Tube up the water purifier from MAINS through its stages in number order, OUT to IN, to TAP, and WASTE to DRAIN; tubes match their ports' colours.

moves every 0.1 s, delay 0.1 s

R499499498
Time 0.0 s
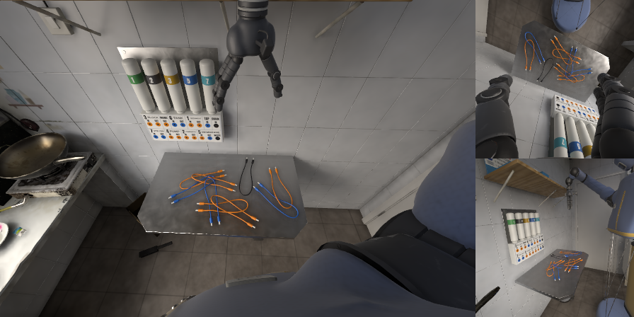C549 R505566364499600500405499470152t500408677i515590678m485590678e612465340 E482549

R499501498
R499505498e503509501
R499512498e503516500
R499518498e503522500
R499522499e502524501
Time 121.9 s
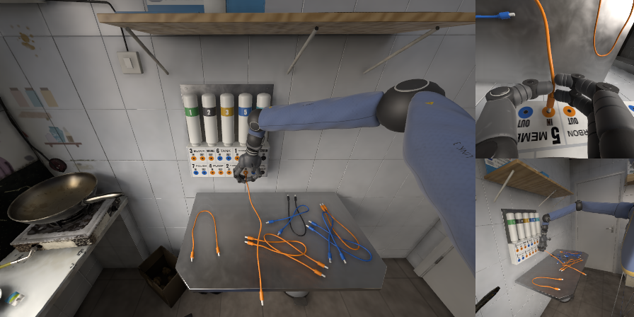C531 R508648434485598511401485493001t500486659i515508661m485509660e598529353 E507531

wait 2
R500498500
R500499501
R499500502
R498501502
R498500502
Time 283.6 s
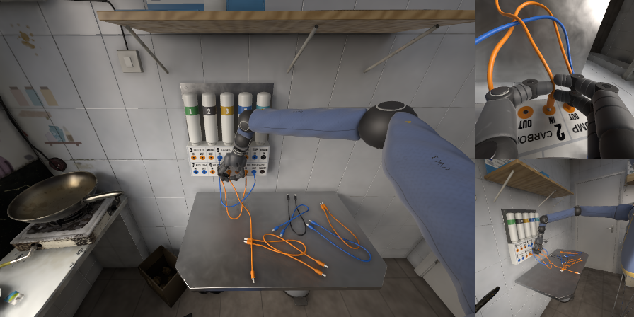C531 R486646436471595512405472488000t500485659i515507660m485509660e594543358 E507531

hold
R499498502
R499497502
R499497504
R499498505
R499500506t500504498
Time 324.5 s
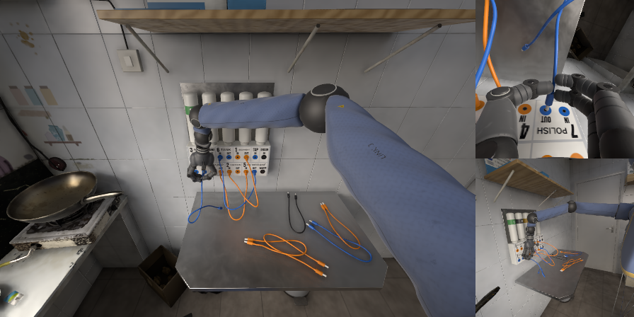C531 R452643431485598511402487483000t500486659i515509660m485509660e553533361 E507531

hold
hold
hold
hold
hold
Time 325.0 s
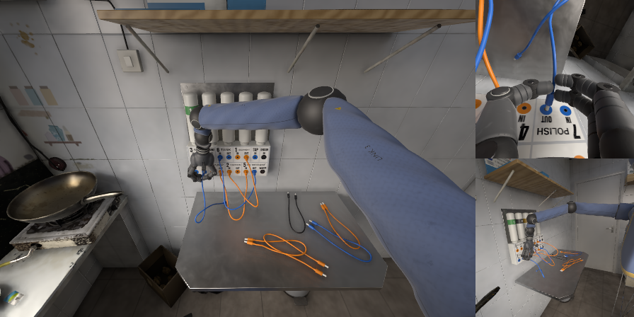C531 R451644433485598511402487483000t500486659i515509660m485509660e552534361 E507531

hold
hold
hold
hold
hold
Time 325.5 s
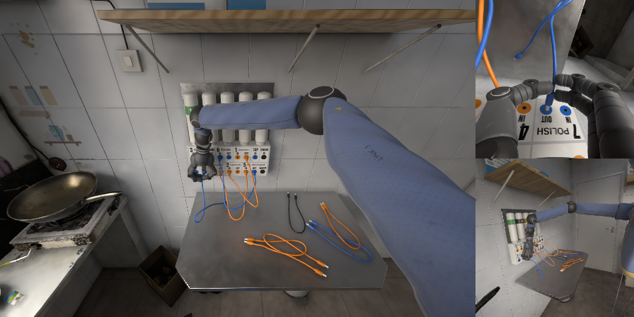C531 R451644433485598512402487483000t500486659i515509660m485509660e552534361 E507531

hold
hold
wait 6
R500497497
R500490485
R500482470
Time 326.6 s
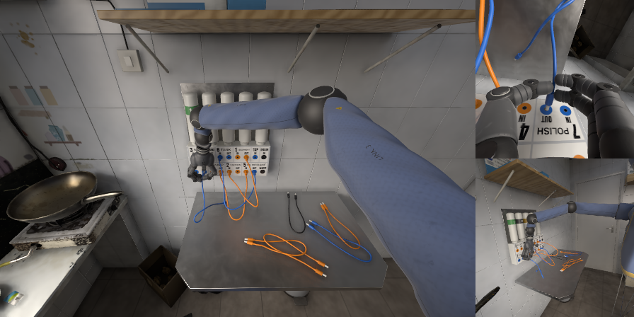C531 R452644432485598512402487483000t500486659i515509660m485509660e552534361 E507531

R500473456
R501468449e521480495
R500465444e520478494
R500466443e518478493
R501466445498497499500e516477492
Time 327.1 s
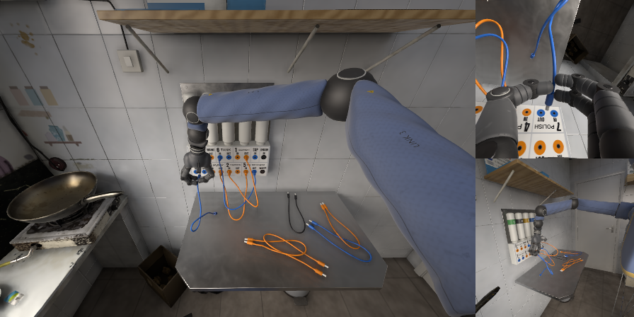C531 R452629408484598513402487483000t500486659i515509660m485509660e563524359 E507531

R502465446498491499500
R504465453499480498500
R506467460499469497500
R507468467500464495500e507469487
R508469471502463495500e504467485
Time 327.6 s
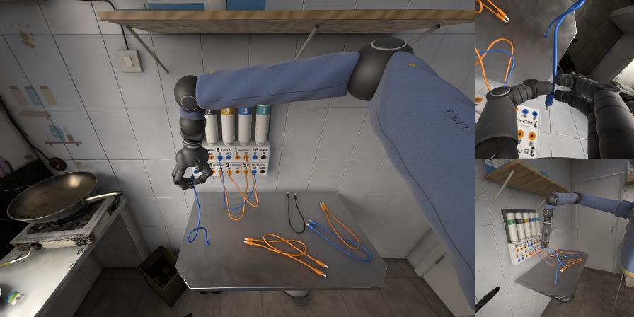C531 R454611383484598508413489451000t500486659i515509660m485509660e572511354 E507531

R508469473504463494500e503466484
R510470474505463494500e502465482
R510469474506463493500
R510470474507464492500
R510470474508465491500
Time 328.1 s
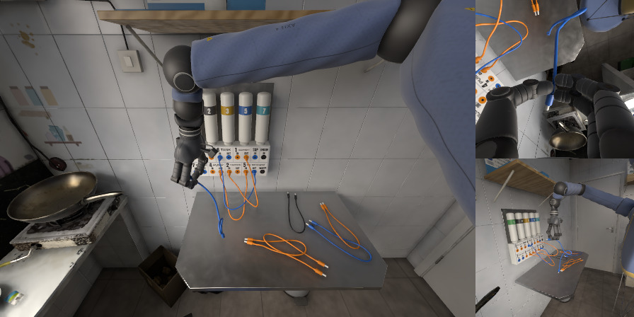C531 R460595369489599509463504407000t500486659i515509660m485509660e574491344 E507531

R510470475509465490500
R511470475508466490500e499462472
R514471476507466489500e502464471
R519474478507465489500e509468472
R525477482506465489500e516473473
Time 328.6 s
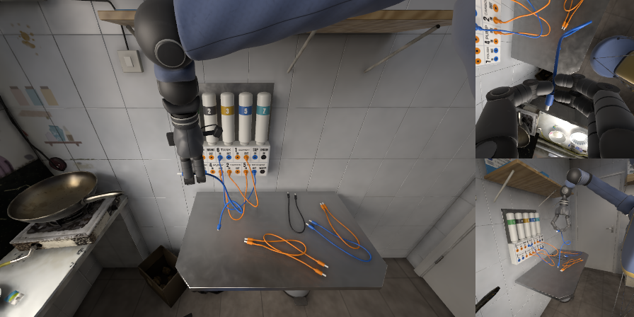C531 R467580357497598521529521406000t500486659i515509660m485509660e575471330 E507531

R532482487505465489500e524479474
R536488491503466489500
R539492496502469490500
R540495500502474492500
R534497501502483494500
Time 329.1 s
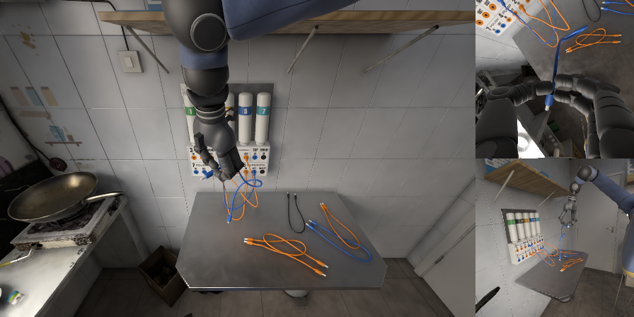C531 R486573353499596528580517443000t500486659i515509660m485509660e588461317 E507531

R524498500501492497500e523501490
R510499500
R501499499
hold
hold
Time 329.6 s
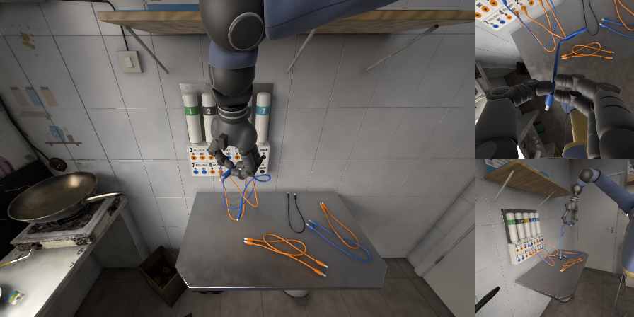C531 R495572353499596529587515453000t500486659i515509660m485509660e599461312 E507531

hold
hold
hold
hold
hold
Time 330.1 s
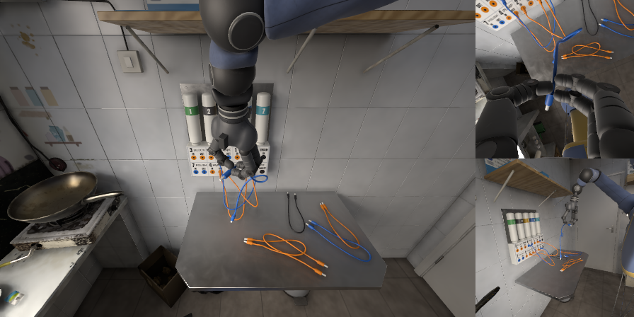C531 R495572353499596529587515453000t500486659i515509660m485509660e599461312 E507531

hold
hold
hold
hold
hold
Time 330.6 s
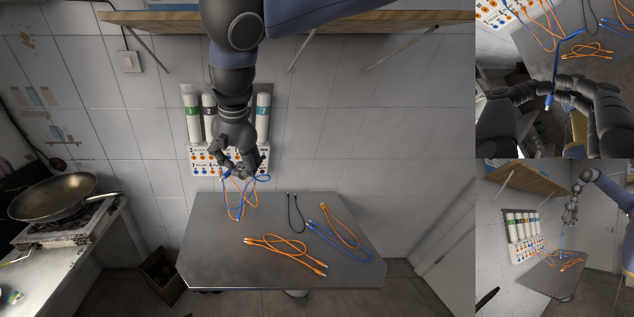C531 R495572353499596529587515453000t500486659i515509660m485509660e599461312 E507531

hold
hold
hold
hold
hold
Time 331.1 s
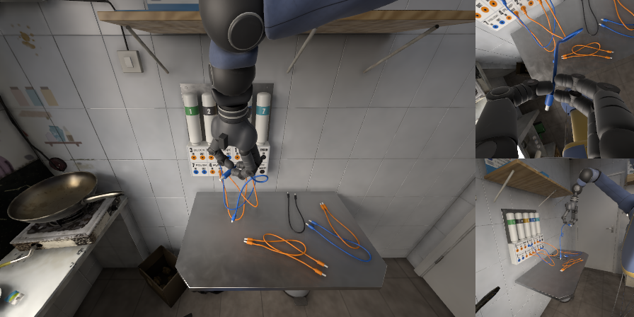C531 R495572353499596529587515453000t500486659i515509660m485509660e599461312 E507531

hold
hold
hold
hold
hold
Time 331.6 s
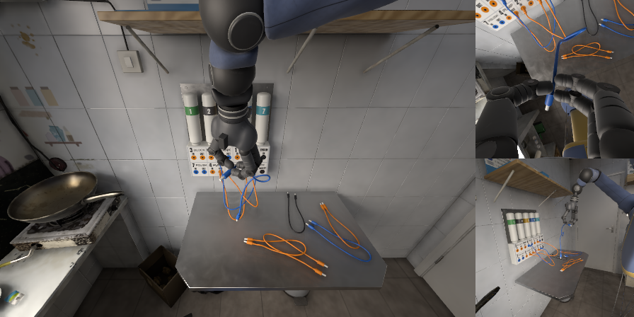C531 R495572353499596529587515453000t500486659i515509660m485509660e599461312 E507531

hold
hold
hold
hold
hold
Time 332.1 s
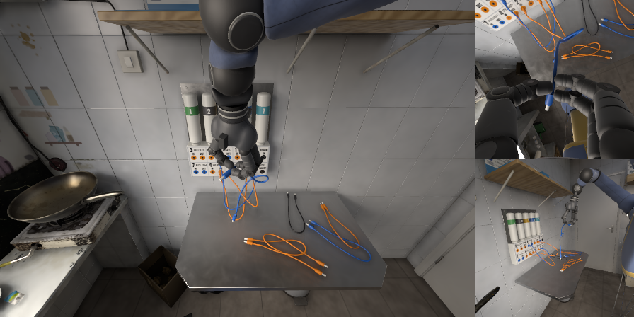C531 R495572353499596529587515453000t500486659i515509660m485509660e599461312 E507531

hold
hold
hold
hold
hold
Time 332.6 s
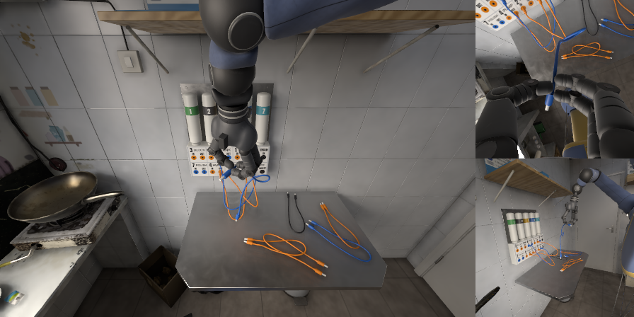C531 R495572353499596529587515453000t500486659i515509660m485509660e599461312 E507531

hold
hold
hold
hold
hold
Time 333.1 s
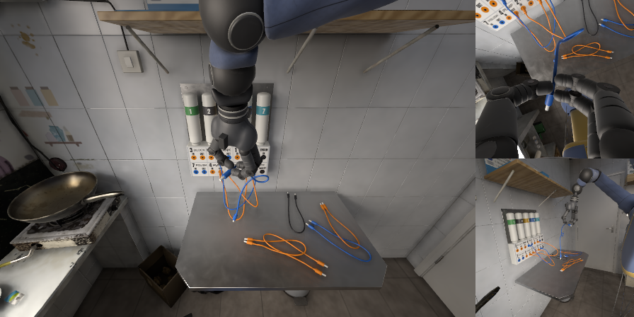C531 R495572353499596529587515453000t500486659i515509660m485509660e599461312 E507531

hold
hold
hold
hold
hold
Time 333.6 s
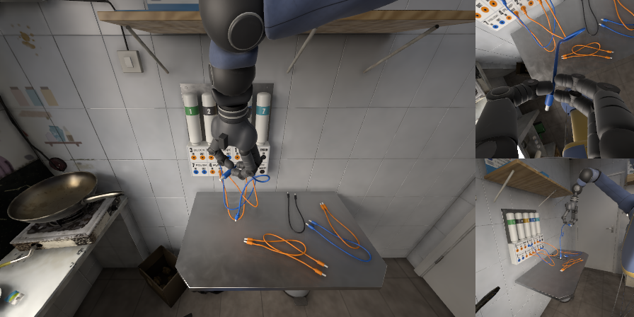C531 R495572353499596529587515453000t500486659i515509660m485509660e599461312 E507531

hold
hold
hold
hold
hold
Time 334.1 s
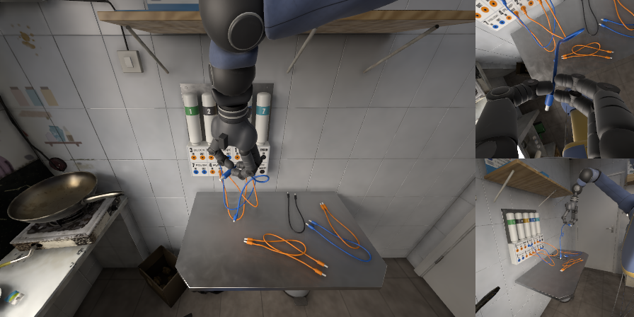C531 R495572353499596529587515453000t500486659i515509660m485509660e599461312 E507531

hold
hold
hold
hold
hold
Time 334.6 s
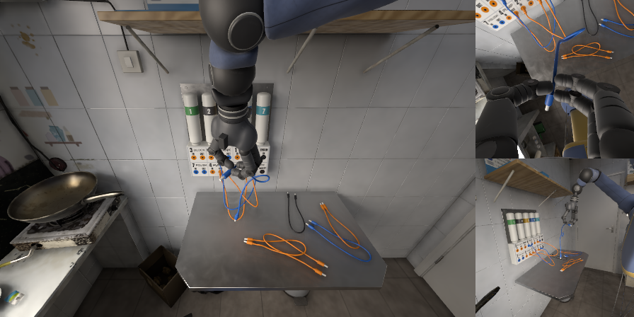C531 R495572353499596529587515453000t500486659i515509660m485509660e599461312 E507531

hold
hold
hold
hold
hold
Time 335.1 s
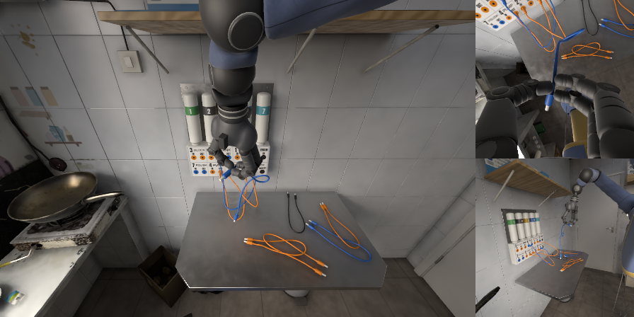C531 R495572353499596529587515453000t500486659i515509660m485509660e599461312 E507531

hold
hold
hold
hold
hold
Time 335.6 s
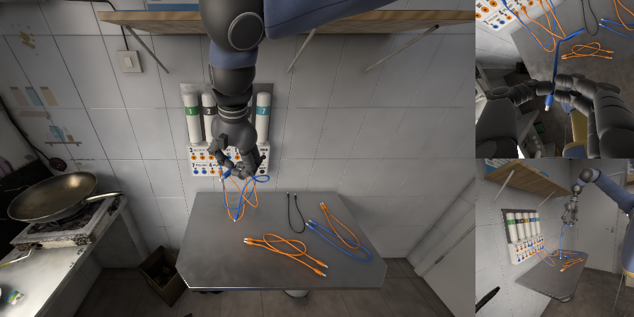C531 R495572353499596529587515453000t500486659i515509660m485509660e599461312 E507531

hold
hold
hold
hold
hold
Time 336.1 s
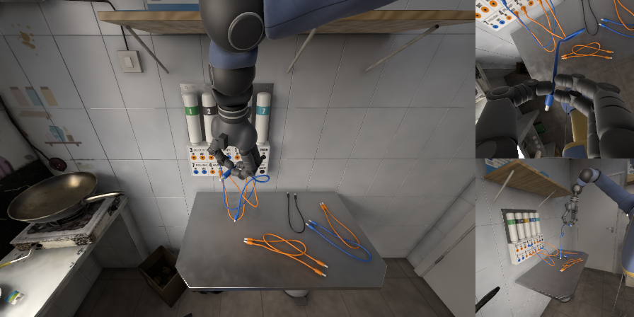C531 R495572353499596529587515453000t500486659i515509660m485509660e599461312 E507531

hold
hold
hold
hold
hold
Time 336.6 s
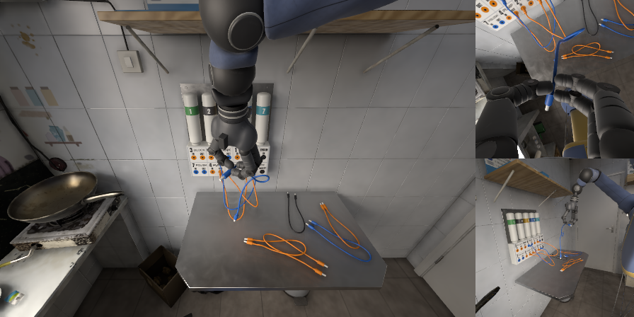C531 R495572353499596529587515453000t500486659i515509660m485509660e599461312 E507531

hold
hold
hold
hold
hold
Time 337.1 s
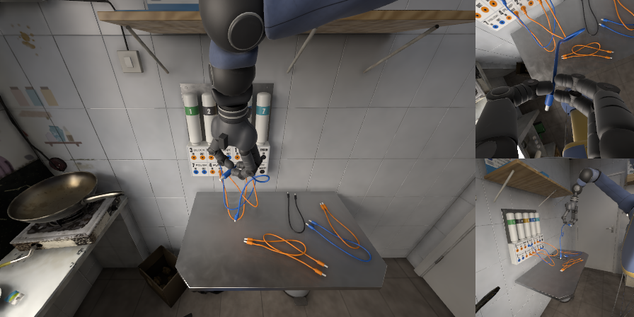C531 R495572353499596529587515453000t500486659i515509660m485509660e599461312 E507531

hold
hold
hold
hold
hold
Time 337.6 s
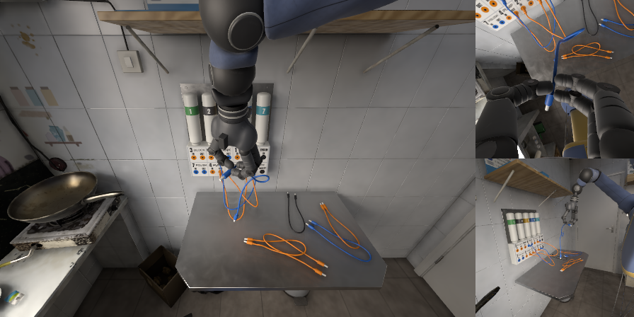C531 R495572353499596529587515453000t500486659i515509660m485509660e599461312 E507531

hold
hold
hold
hold
hold
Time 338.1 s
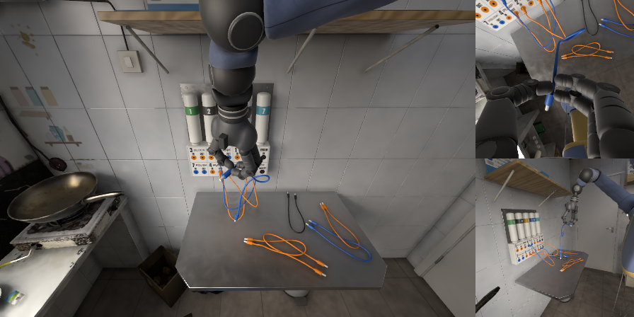C531 R495572353499596529587515453000t500486659i515509660m485509660e599461312 E507531

R486509499499503499500
R473521499498508500500
R463530500495515500500
R460533501493522501500e450517532
R459534500493525502500e451519530
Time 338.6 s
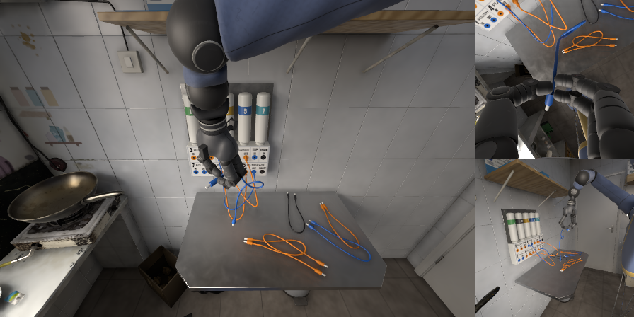C531 R484582353504597523578512438000t500486659i515509660m485509660e586464320 E507531

R461535499493526503500e455520526
R466537498493526504500e465527528
R471541499493526505500e476537532
R479546500494526505500
R487550499494525506500
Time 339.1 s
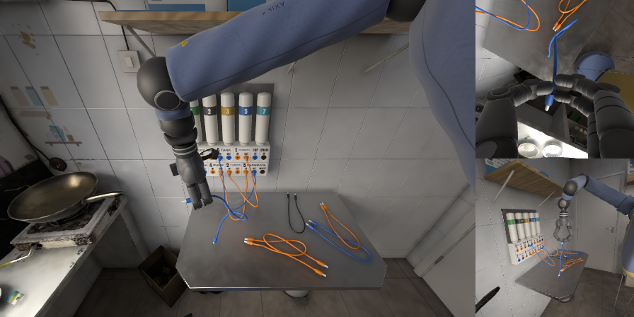C531 R466604353506600507539504408000t500486659i515509660m485509660e565476336 E507531

R496551498496519505500
R501552497498512504500e507544524
R503551496499506502500e503537519
R504551495e500535517
R506551495e500535516
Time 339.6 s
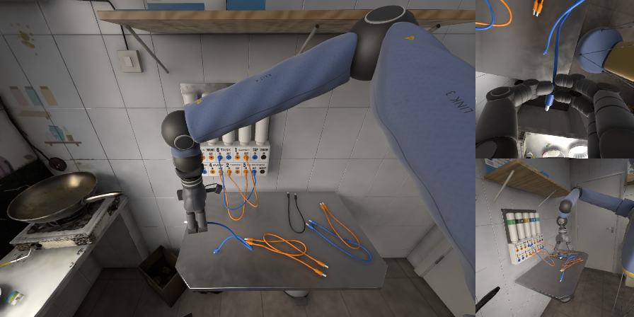C531 R465632352501600500514499401000t500486659i515509660m485509660e564500349 E507531

R508551494e500534514
R511550493
R512549492
R513549492
R514550492e504535510
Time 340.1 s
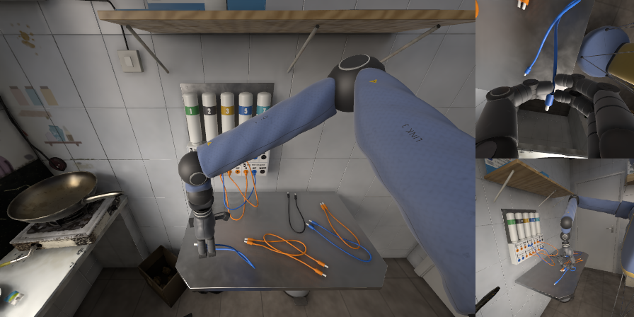C531 R471660349501600500514499401000t500486659i515509660m485509660e564518357 E507531

R514549492e504535509
R513549492e504536508
R512547495e505536507
R510544497e506535506
R509534498e505528504
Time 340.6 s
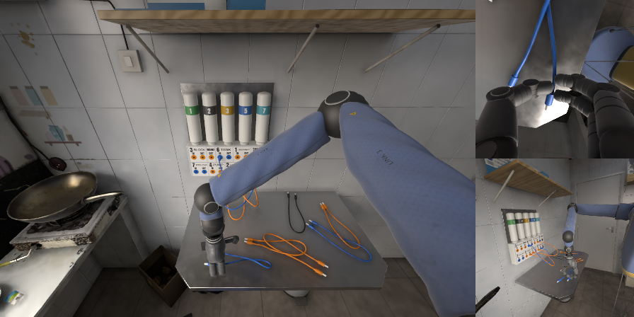C531 R478686346501600500514500401000t500486659i515509660m485509660e565537362 E507531

R506524499e506520503
R502511499e503511501
R500503499e501504500
Re501501500
R499500500500500500500
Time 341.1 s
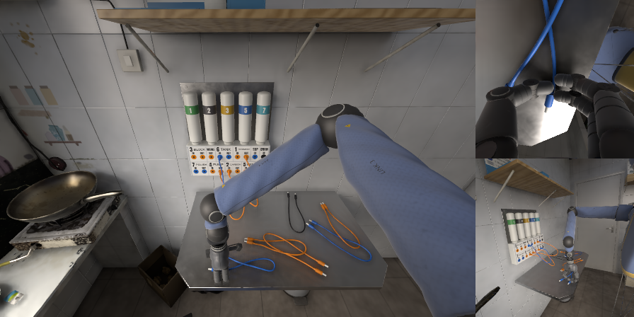C531 R481695345501600500514500401000t500486659i515508660m485509659e566545363 E507531

hold
hold
R498501499
R497501499t500504498m500497500
R497501499t500497500i500504501m500504502
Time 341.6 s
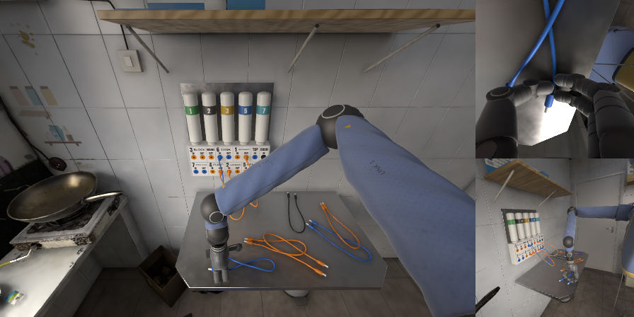C531 R480695345500600500514500401000t500487659i515509660m485509659e567546363 E507531

Rt500485503i500518503m500518504
Rt500478504i500525504m500521504
R499500499500500500500t500477503m500521503
Rt500481503i500521503m500522503
Rt500485503i500518502m500519502
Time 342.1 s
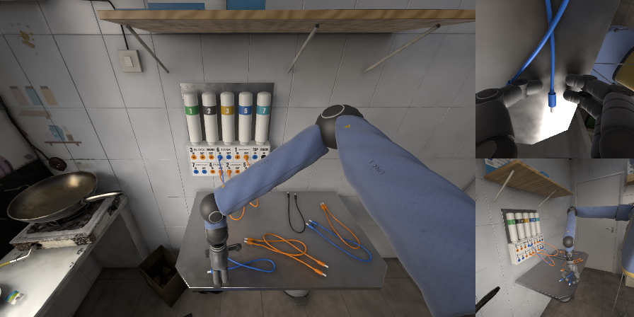C531 R480695346500600500514500401040t500466660i515529662m485529662e566546363 E507531

Rt500489503i500516502m500516502
R500502499t500493502i500512502m500511502
R500497499t500495502
R500491499t500497502i500505502m500504502
R499482499t500500501i500498501m500498501
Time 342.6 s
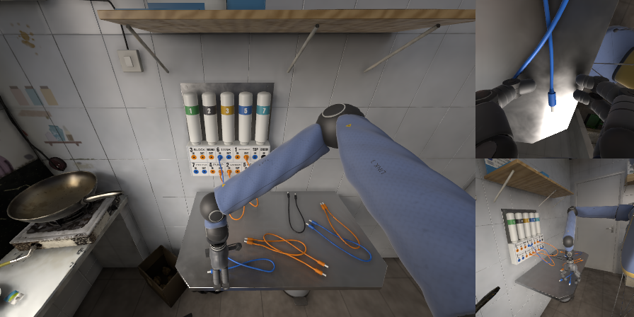C531 R480694346500600500514500401068t500455663i515546664m485546664e567545363 E507531

R499474499t500505500i500492500m500492500
R499468499t500506498i500491499m500492499e506476496
R499465499t500507497i500490496m500490496e506473495
R499463500t500513496i500485496m500485496e507472494
R498460502499502500500t500511497i500487497m500487497e510472493
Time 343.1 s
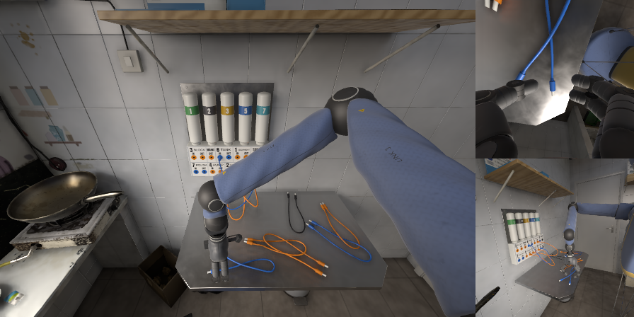C531 R480679345500600500514500401051t500462661i515535662m485535662e569535361 E507531

R495452510499509501500i500491499m500491499e514469491
R491444520500516502500t500503499i500494499m500494499
R489441527500520502500t500503500i500495500m500495500
R488446529500521503500i500500499m500500499
R488470530500521503500t500504499i500500499m500500499e509492496
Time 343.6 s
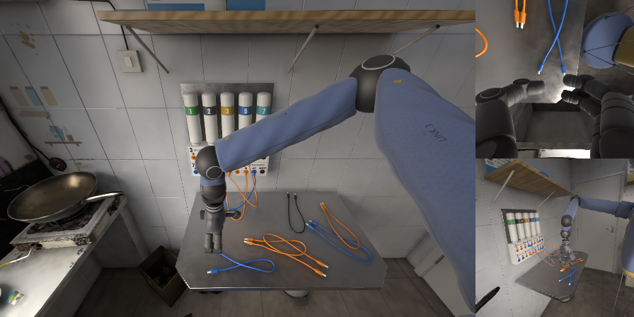C531 R477652355496600500491500400026t500473659i515522660m485522660e576518356 E507531

R489498528501521503500t500503500i500498500m500498500e503510503
R492531517501519503500t500500499i500499500m500499500e499529509
R497550506501516502500t500501499i500498500m500498500
R499548499501509501500t500501500i500500501m500500501
R499533498501503501500t500502500i500499500m500499500
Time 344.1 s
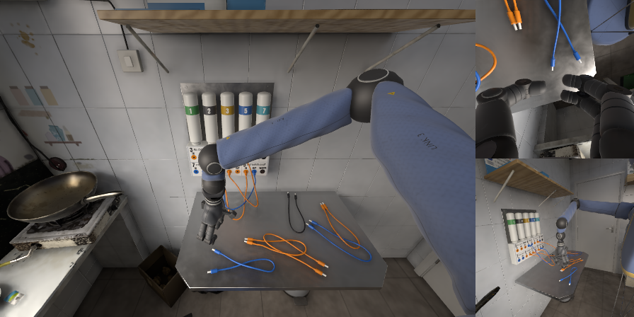C531 R474663364492600503458499409023t500476658i515521660m485521660e577528358 E507531

R499517498t500502501
Rt500501500i500499499
Rt500500501i500500501
Rt500501500i500500501
R500502499
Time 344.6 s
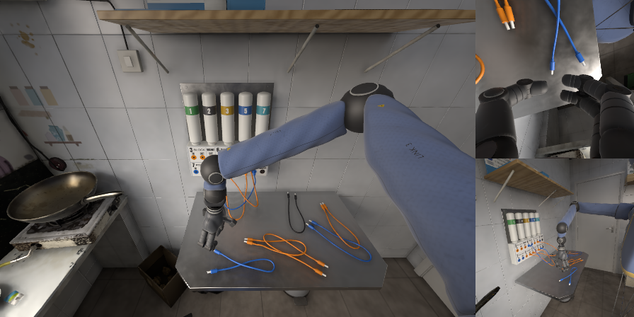C531 R473668364492600503457499410021t500477659i515521660m485521660e577532359 E507531

R505512498
R510524496
R514532495500499500500e508520502
R515535495501498500500e507521502
R513535496
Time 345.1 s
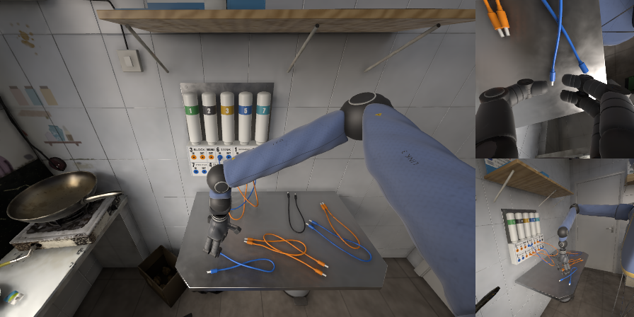C531 R478678363492600503458500409020t500478658i515521661m485521660e579537360 E507531

R510534496
R506529498
R503522498
R500515498
R499510499
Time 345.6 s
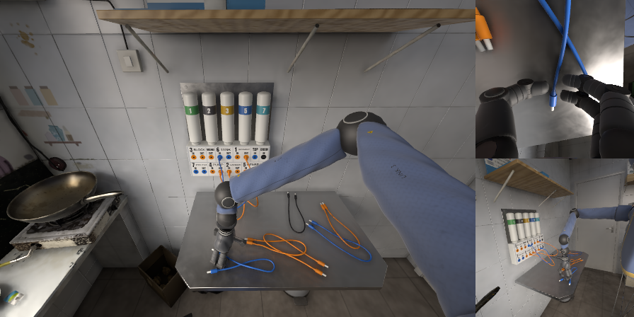C531 R483695361492600504459500409020t500478658i515521661m485521660e581550361 E507531

R499505500
hold
hold
R500501500
Rt500503501i500498502m500496500
R499501500500499500500t500504501i500497502
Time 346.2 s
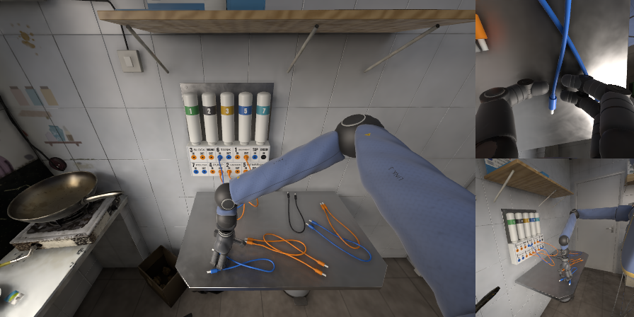C531 R483696362492600504459500409019t500479658i515520658m485521660e581552362 E507531

Ri500497502m500496501
Rt500503500i500497501m500495500
Rt500503500i500497501m500495500
Rt500503500i500497501m500495500
Rt500503500i500497501m500495500
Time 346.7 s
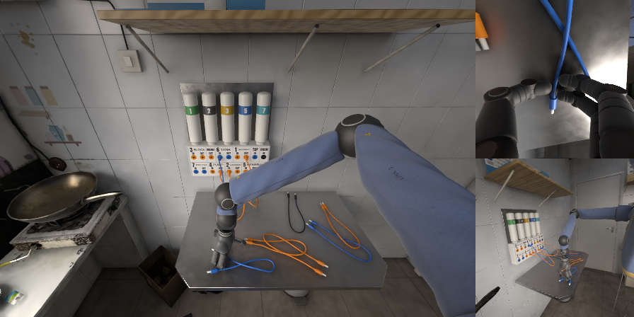C531 R483696362492600503460500409008t500484658i515515658m485514660e581552362 E507531

Rt500503501i500497502m500495500
Rt500503501i500497502m500498500
Rt500504500i500497501m500500499
Rt500499500i500496501m500501499
Rt500499500i500496501
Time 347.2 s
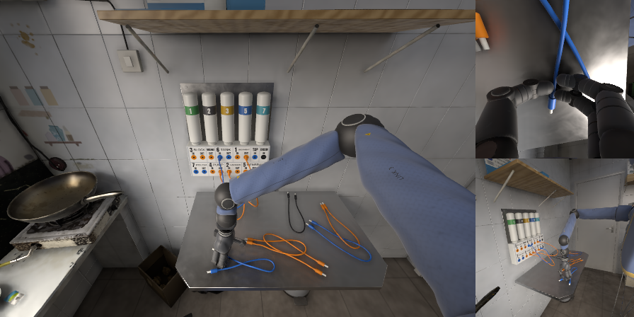C531 R483696362492600503460500409002t500487659i515512659m485511661e581552362 E507531

Ri500496501
Ri500496501
Ri500496501
Ri500496501
Ri500495501
